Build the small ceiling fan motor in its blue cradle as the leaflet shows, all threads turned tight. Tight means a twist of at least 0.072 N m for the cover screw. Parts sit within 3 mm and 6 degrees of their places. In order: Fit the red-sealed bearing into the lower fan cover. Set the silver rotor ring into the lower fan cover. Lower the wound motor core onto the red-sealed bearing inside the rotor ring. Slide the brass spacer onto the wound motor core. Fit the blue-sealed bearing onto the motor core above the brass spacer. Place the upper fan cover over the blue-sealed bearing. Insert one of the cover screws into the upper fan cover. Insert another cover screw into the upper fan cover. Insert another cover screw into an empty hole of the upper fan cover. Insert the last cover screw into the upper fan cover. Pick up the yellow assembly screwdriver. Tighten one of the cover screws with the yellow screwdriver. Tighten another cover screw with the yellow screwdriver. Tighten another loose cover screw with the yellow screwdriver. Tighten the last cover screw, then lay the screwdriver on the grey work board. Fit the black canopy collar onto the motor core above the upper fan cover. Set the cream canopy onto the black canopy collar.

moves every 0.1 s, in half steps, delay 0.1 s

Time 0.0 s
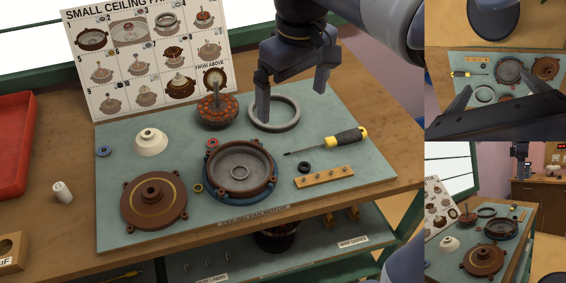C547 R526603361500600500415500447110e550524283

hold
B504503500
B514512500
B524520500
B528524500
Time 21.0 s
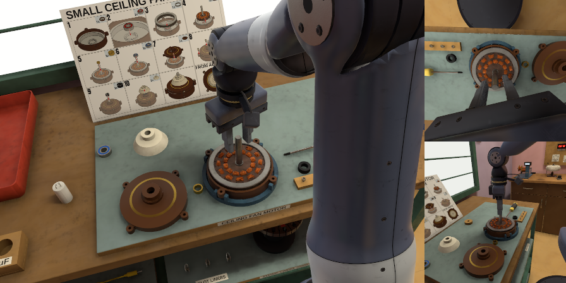C547 R503635372500600500416500446034e528528306

R474462488500456500500
R461496481500440500500
R453522479500430500500
R453536479500426500500
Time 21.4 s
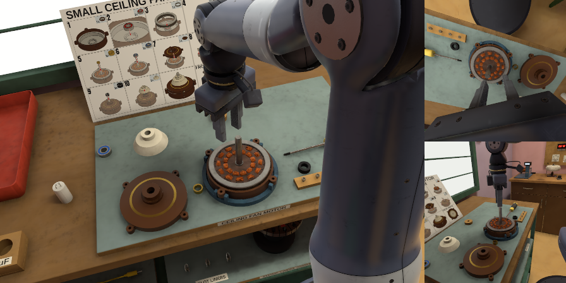C547 R496629369500600500441500419034e527527304

R454544481500426500500
R453552479500426500500
R453560479500426500500
R455566480500430500500
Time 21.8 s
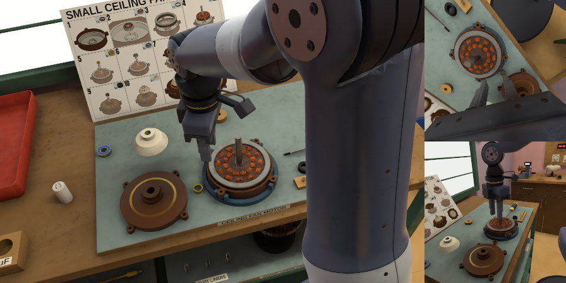C547 R486639365500600500494500400034e520530309

R466576483500444500500
R480586491501466502500
R492578498499486503500
R499558498
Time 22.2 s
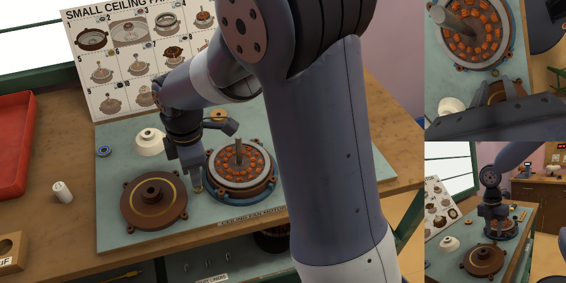C547 R479657362500600500529500404034e512536318

R502532499500500500500
R502512499
hold
hold
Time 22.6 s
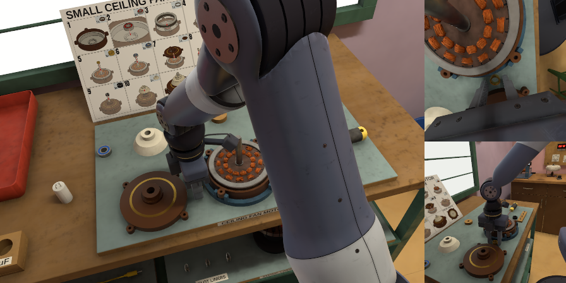C547 R479663362500600500530500404034e510537320

R502498499500500500466
hold
hold
hold
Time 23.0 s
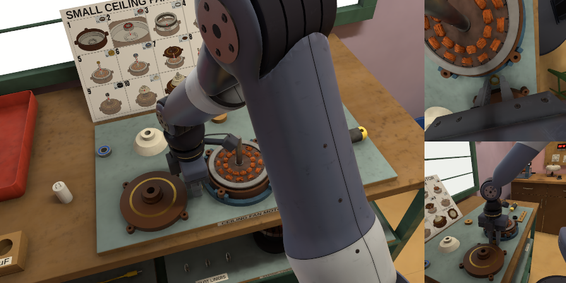C547 R479663362500600500530500404021e510537320

hold
hold
R500490500
R500474500
R503452501
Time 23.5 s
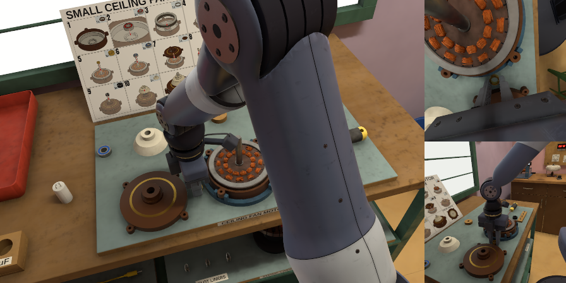C547 R479662362500600500530500404020e511536319

R505428501
R517416506
R538416512
R556422520
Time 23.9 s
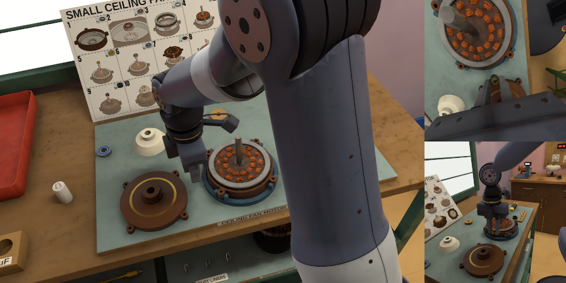C547 R481646363500600500530500404020e519531310

R566428526
R570436528
R570440528
R556462523
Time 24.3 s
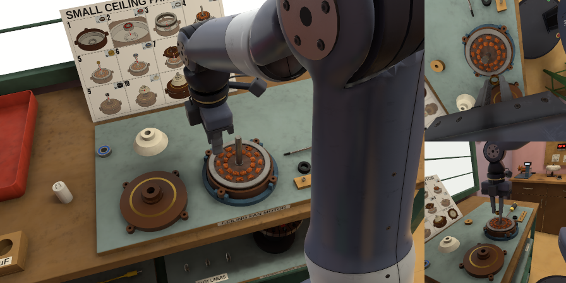C547 R496631368500600500530500404020e528527303

R537492515
R519510508
R507508503
hold
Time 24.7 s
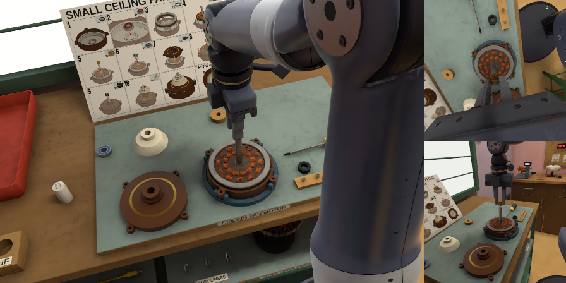C547 R502629371500600500530500404020e529527304

hold
R500508500
R500518500
R500522500
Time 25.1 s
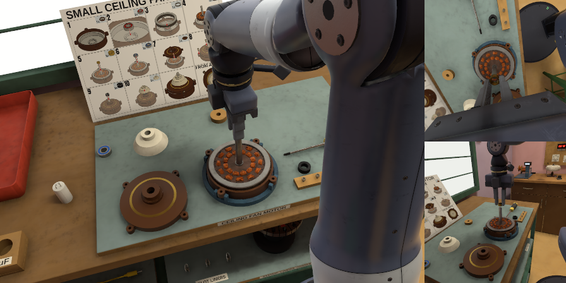C547 R502631371500600500530500404020e529528305

R500526500
R500536500
R500546500
R500552500
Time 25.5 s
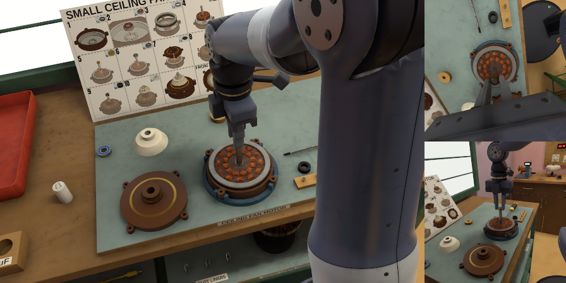C547 R502638372500600500530500404020e527529309

R500554500
R502548499
R502538499
R500526500
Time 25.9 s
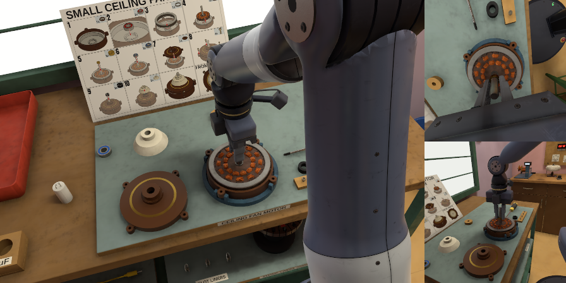C547 R502649372500600500530500404020e525532315

R500520500
R502510499
R502504499
hold
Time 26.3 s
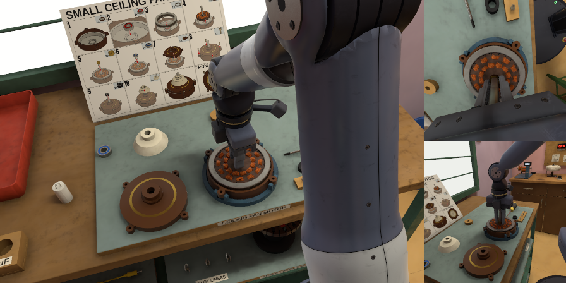C547 R502652372500600500530500404020e524532317

hold
R500502500500500500510
R500502500500500500505
R502500499
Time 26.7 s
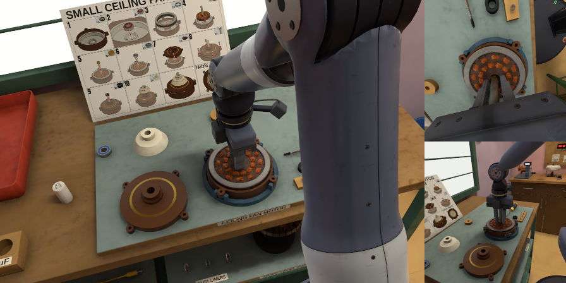C547 R502652372500600500530500404030e524533317

R502498499
hold
hold
hold
hold
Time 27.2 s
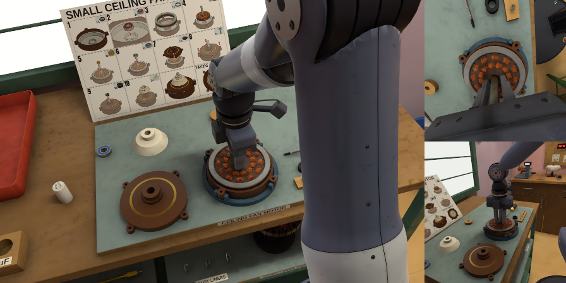C547 R502652372500600500530500404025e524532317

R502490499
R502472499
R502448499
R502424499
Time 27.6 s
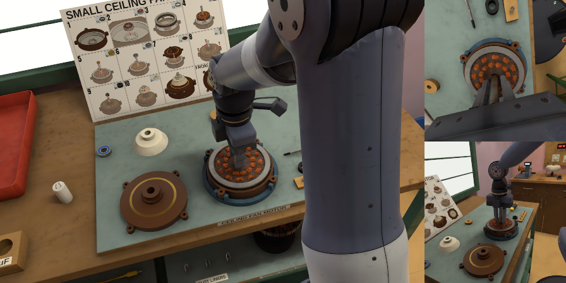C547 R502648372500600500530500404025e525531313

R494410501500500500526
R481406504
R457436509
R429484517
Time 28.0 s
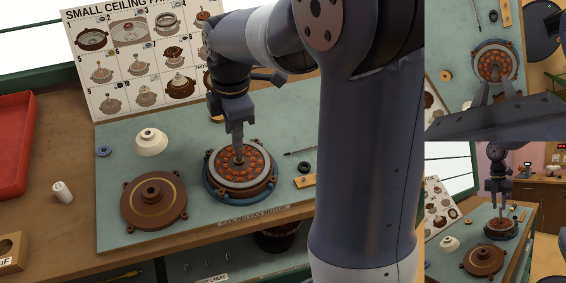C547 R500632372500600500530500404036e528528306

R409520524
R403530525
R403532525501500502500
R405532524
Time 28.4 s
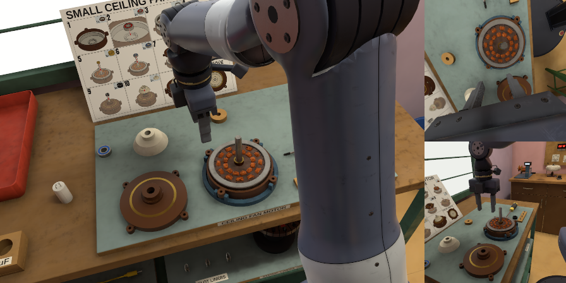C547 R480633378501600500530499404051e516534316

R405532524
R405532524
R405532524
R405530524
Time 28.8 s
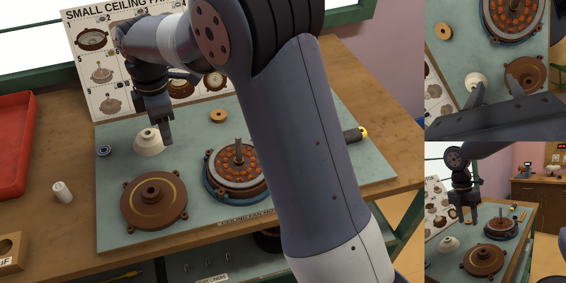C547 R459640383501600500530500404051e503543326

R407530523
R405530524
R407530523
R407530523
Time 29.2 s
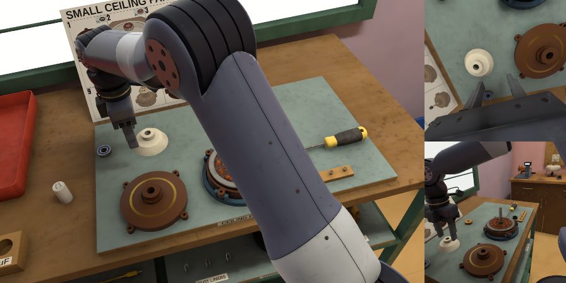C547 R438647389501600500530500404051e489557333

R417538521
R434556518
R459560510
R484550505
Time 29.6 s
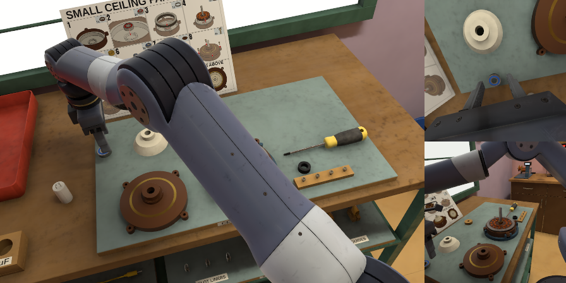C547 R421658393501600500530500405051e479574338

R498530501
R502512499
hold
hold
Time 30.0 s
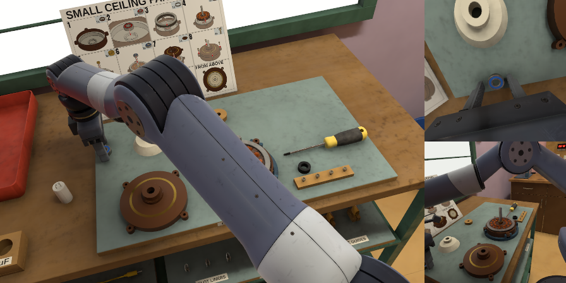C547 R420664394500600500530500404051e478576339

R503498501
hold
R503500498
R505500497500500500460
R503500498500500500460
R502498499500500500460
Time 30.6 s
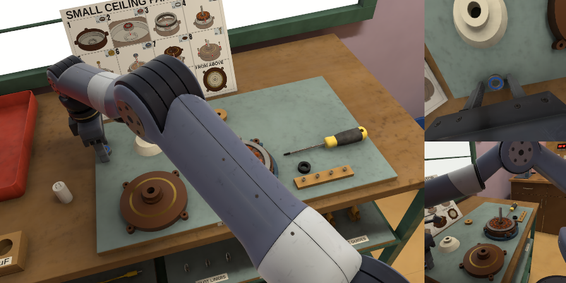C547 R420664393500600500530500404043e478576339

R502498499500500500462
hold
hold
R502494499
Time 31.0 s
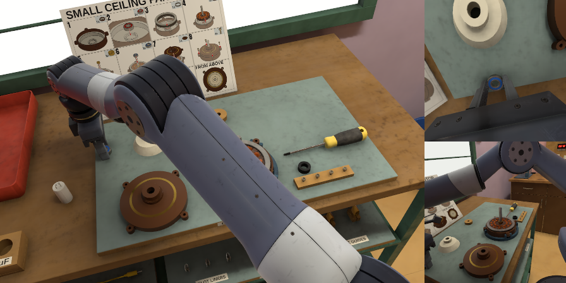C547 R420664393500600500530500404034e478576339

R503480498
R508462498
R531444493
R556438488
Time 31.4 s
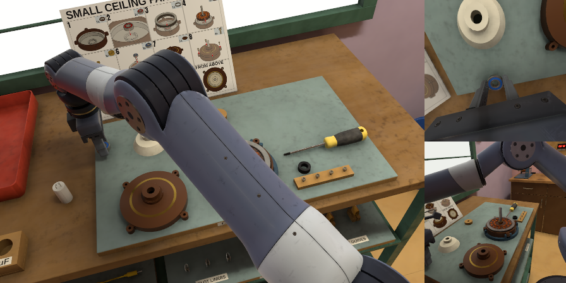C547 R423657393500600500530500405034e481570337

R578446482
R593458477
R600466476
R601466475
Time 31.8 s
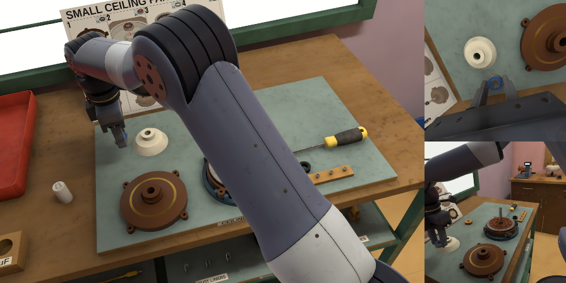C547 R441648388500600500530500405034e493553331

R600466476
R600466476
R600466476
R599464474
